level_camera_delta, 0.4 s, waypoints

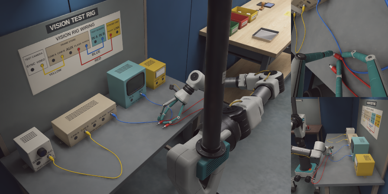R 70 995 1100, -64 69 -33, 62 72 31, 24, tips 0 -27 199, 13 6 199, -13 6 199. Base. Camera 1010, -1 60 80, 100 2 0

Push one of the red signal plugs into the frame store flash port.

R500502499500498500502t500500500i489503497m509502497 B500500500
